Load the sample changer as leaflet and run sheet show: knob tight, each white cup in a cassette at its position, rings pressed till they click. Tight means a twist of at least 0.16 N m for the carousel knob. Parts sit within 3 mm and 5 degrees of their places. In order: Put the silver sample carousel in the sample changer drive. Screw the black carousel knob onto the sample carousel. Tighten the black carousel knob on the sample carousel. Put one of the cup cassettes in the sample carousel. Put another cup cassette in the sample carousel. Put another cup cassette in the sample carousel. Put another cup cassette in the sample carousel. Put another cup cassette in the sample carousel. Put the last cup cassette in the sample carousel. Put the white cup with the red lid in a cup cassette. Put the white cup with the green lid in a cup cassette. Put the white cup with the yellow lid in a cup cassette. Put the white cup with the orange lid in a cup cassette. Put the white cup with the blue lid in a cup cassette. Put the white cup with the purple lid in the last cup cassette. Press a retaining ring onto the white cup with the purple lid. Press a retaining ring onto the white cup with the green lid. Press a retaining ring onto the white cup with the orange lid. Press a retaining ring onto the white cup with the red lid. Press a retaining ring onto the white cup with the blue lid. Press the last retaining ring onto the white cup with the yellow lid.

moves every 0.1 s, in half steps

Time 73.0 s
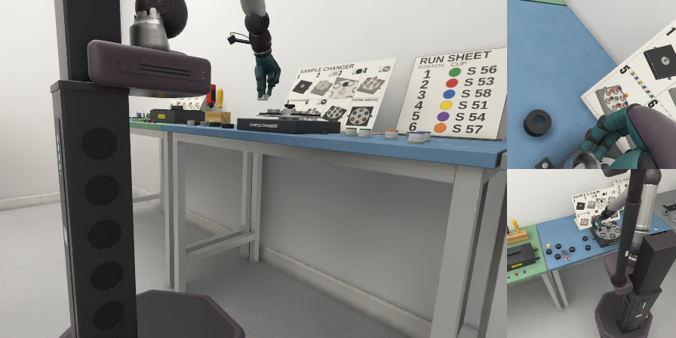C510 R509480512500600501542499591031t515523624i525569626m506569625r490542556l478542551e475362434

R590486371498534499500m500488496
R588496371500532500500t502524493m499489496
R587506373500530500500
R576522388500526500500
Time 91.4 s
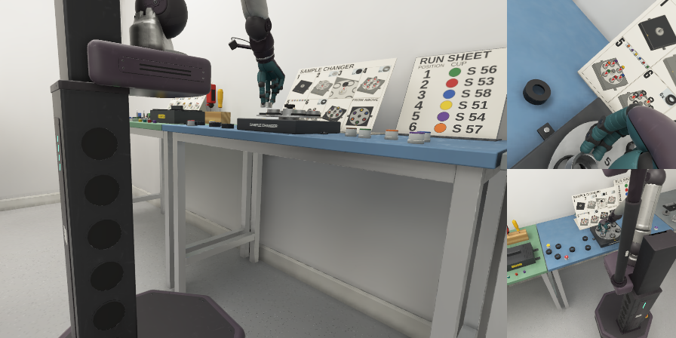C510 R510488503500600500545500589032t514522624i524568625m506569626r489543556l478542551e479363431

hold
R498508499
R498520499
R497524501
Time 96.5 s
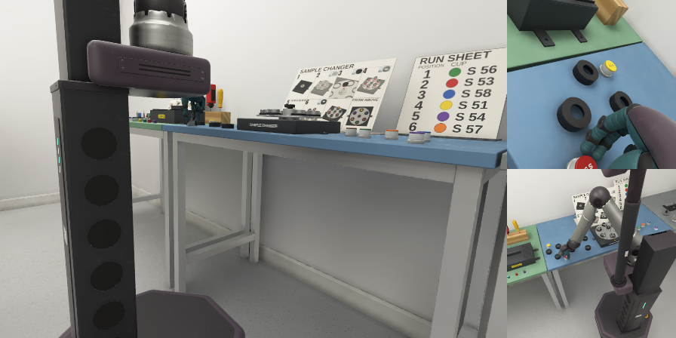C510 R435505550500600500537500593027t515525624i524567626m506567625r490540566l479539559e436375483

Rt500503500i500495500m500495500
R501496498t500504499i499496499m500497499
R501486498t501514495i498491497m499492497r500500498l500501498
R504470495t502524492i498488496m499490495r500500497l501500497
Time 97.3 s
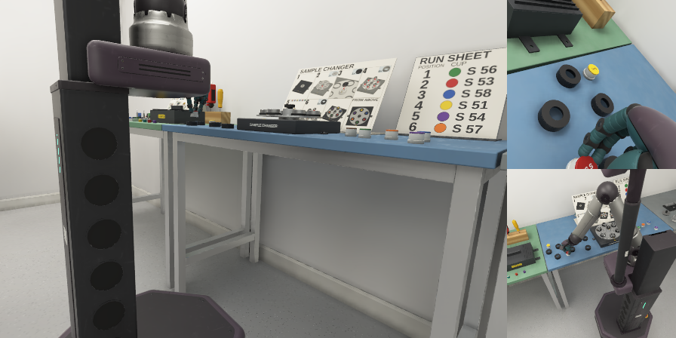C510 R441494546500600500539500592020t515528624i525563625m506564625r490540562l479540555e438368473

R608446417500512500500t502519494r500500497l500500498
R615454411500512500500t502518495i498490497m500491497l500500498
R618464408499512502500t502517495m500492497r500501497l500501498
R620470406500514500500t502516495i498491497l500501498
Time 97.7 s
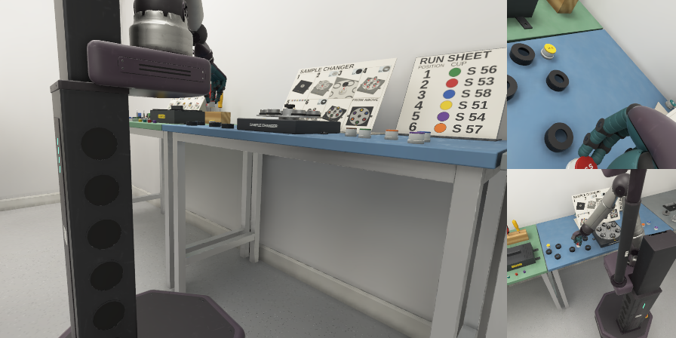C510 R461486532500600500545500589020t515528624i524563626m507564625r490540559l479541553e444361457

R621476404500514500500r500501498
R618480408500514500500t501515496i498492498m499493498r500501498l500501499
R602486419498510499500
R581490436498508499500
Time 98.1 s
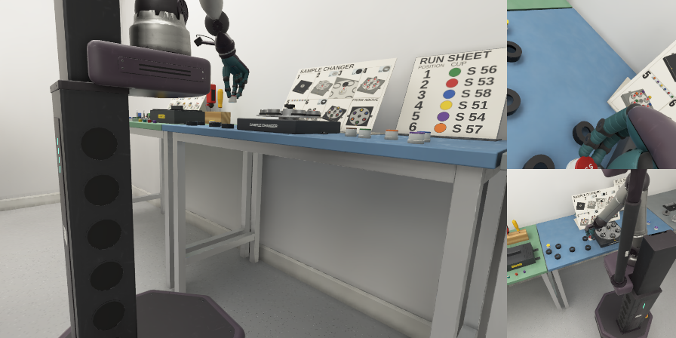C510 R482482516500600500553500585021t515528624i524563626m506564625r490542556l478542551e449358445

R568494446498508499500t502516496i499491497r499502499
R562494451500508500500
R560496452t501515496i499492497
R556496455501506498500t501514496
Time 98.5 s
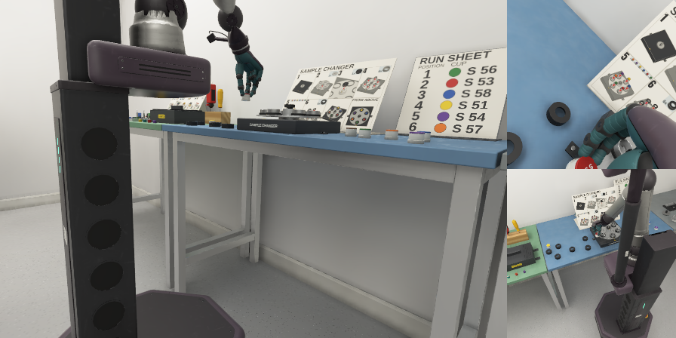C510 R493480508500600499556501583021t515528624i524563626m506564625r490543556l478542551e454357439

R556496455501506498500
R556496455500506500500t501515496
R560496452500506500500
R565496447500508500500
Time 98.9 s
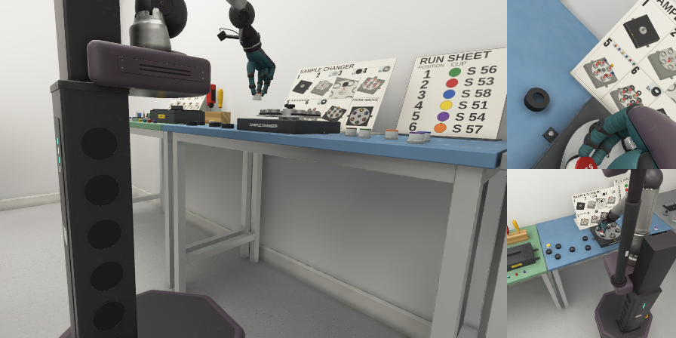C510 R503480501500600499559500581021t515527624i524563625m506564625r490543556l478542551e459358433

R571496443500508500500
R578498439500508500500
R595500427502510501500e551514441
R603502420500512500500e556520436
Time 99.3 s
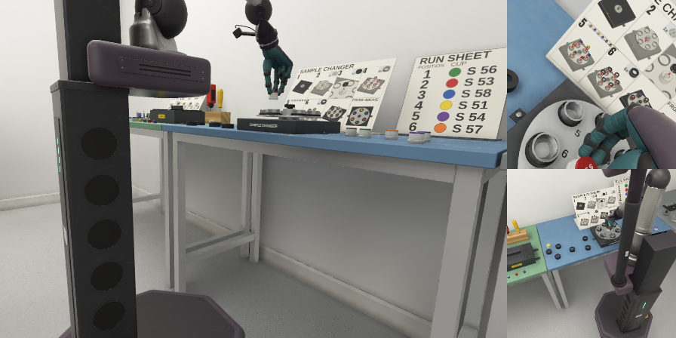C510 R517480491500600500562500578021t515527624i524563625m506564625r490543556l478542551e466359425

R599506420500510500500e554522437
R582510434e547522450
R555516454501504498500e540520467
R531518476
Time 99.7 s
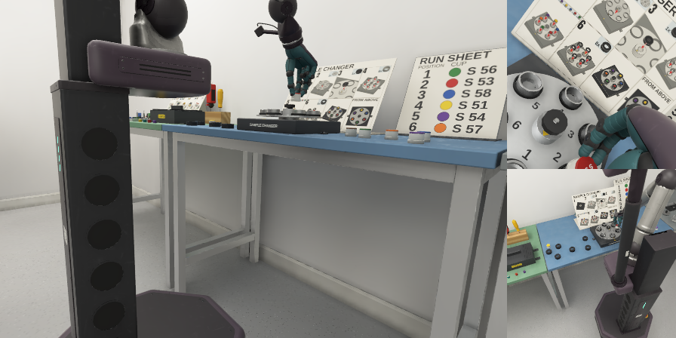C510 R532481479500600500566500575021t515527624i524563625m506564625r490543556l478542551e475363416

R512514489
hold
hold
hold
hold
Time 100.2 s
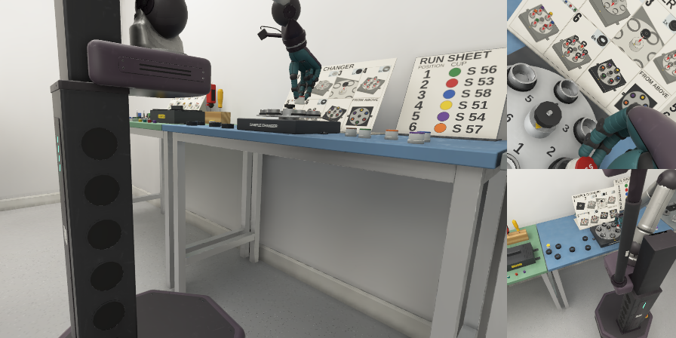C510 R534483478500600500567500575021t515527624i524563625m506564625r490543556l478542551e478364415

hold
R497498501
hold
hold
hold
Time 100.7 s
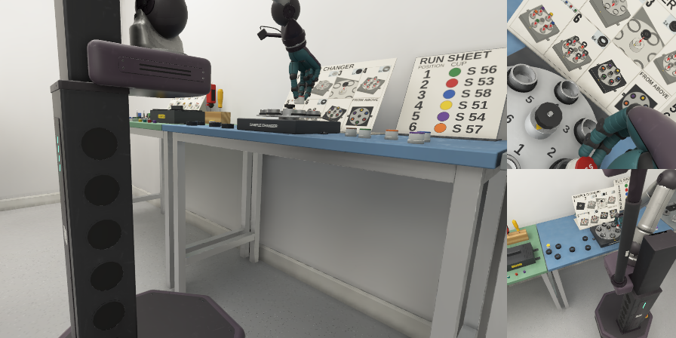C510 R534483478500600500567500575021t515527624i524563625m506564625r490543556l478542551e478364415

R498510499
R498522499
R498528499
R501526498
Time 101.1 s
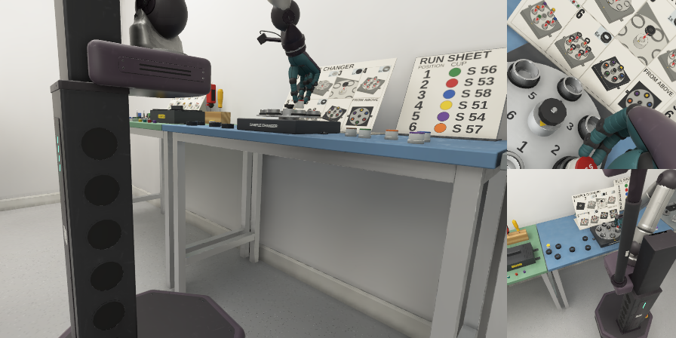C510 R534487478500600500567500575021t515527624i524563625m506564625r490543556l478542551e481365415

R498522499
R498520499500500500500
R498516499
R499512497
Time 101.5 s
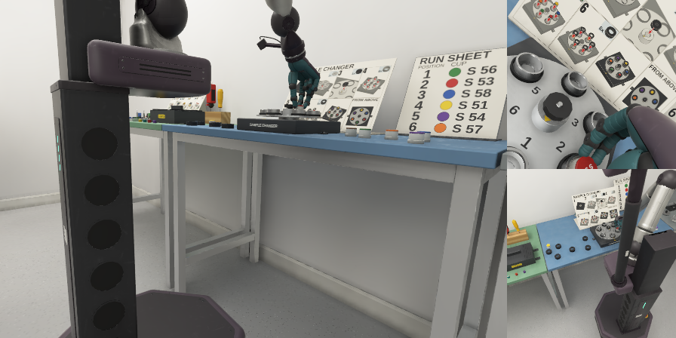C510 R534490478500600500567500575021t515527624i524563625m506564625r490543556l478542551e485367415

hold
R499504497
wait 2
R498498499t501512497i499494499m500494498
R498496499t500504499i500498499m500498499
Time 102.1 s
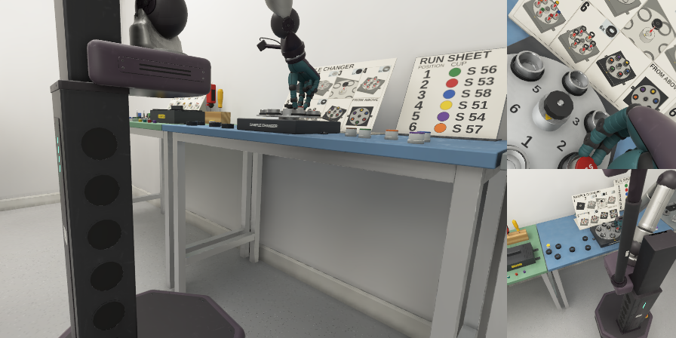C510 R534491478500600500567500575021t515527624i524563625m506564625r490543556l478542551e486368415

R498484499t500499500i500501500m500501500
R501472498t500497500i500503500m500503500
R510464489t500495500i500505500m500505500
R523466474500502500500t500487500i500515500m500514500r500498504l501498503
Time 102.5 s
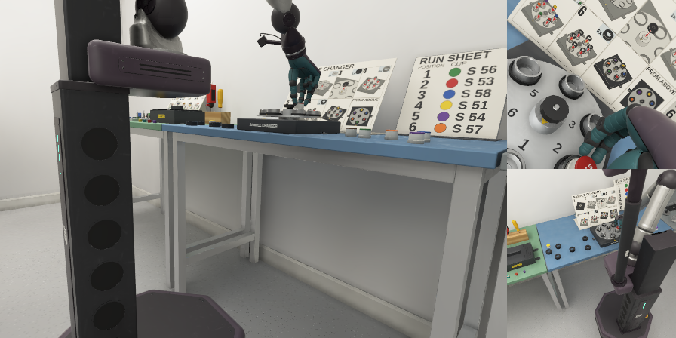C510 R534487478500600500566500575027t515524624i524566625m506567625r490543556l478542551e482366415

R546478448500506500500t500491500i500512500m500511500r500499503l500499503
R568490425500510500500i499508500r500498507l501498505
R588504402500512500500r500500504l500499502
R600516391500514500500r500499503l500500502
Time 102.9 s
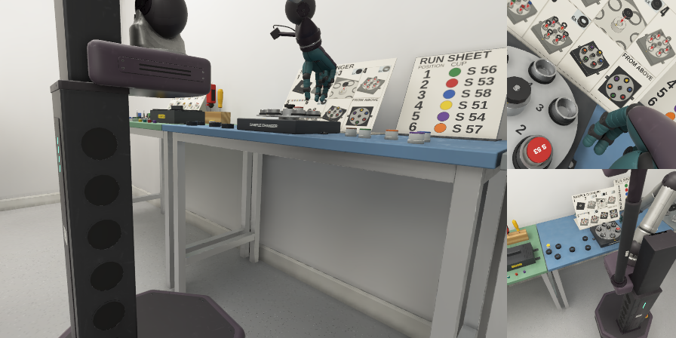C510 R545485467500600500570500571047t515515624i524578625m506578625r490541562l479540556e482368407

R604526384500514500500r500500502l500500502
R603532388500516500500t500501500r500500502
R592536397500514500500r500500502
R576536415500512500500r500500502l500500502
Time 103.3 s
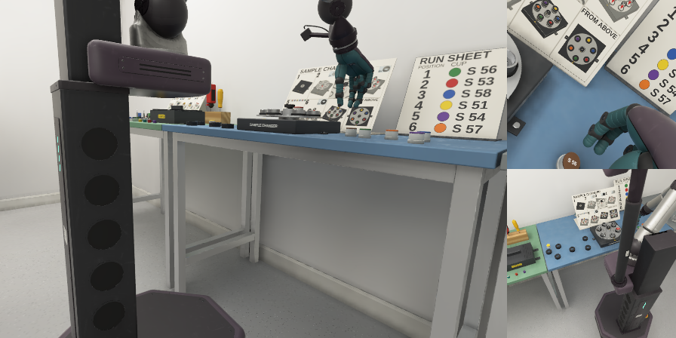C510 R564490447499600500576500565047t515516624i523578625m506578625r490541564l478540558e490376397

R553534439
R533530462r500499501
R516518482499502497500l501499501
R504508493
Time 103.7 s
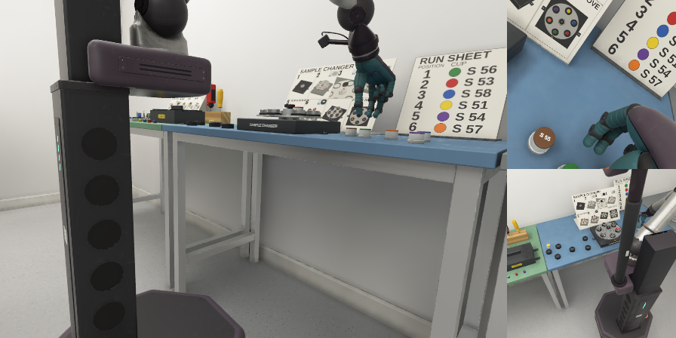C510 R572496439499600500578500562047t515516624i523578625m506578625r490540566l478540559e495383392

hold
hold
hold
R497506501500496500500
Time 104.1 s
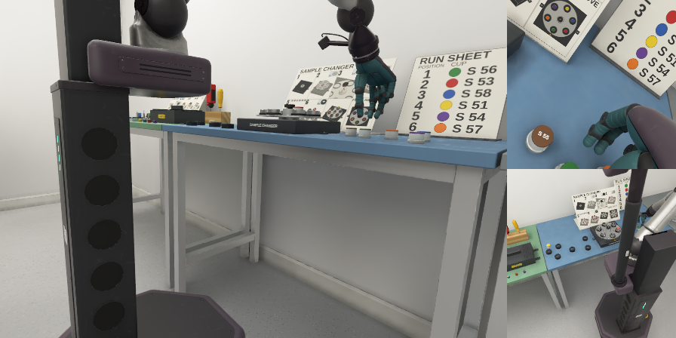C510 R572496439500600500578500562047t515516624i523578625m506578625r490540566l479539560e495383392

R497516501500494500500
R497532501500488500500
R497540501500486500500
R497538501500488500500
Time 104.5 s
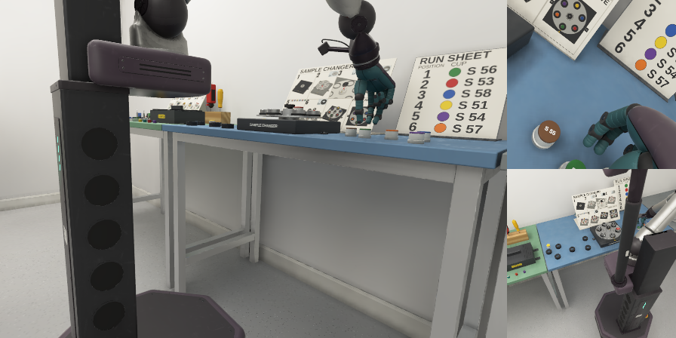C510 R572501439500600500575500567047t515516624i523578625m506578625r490540566l479539560e498387389

R497530501
hold
hold
hold
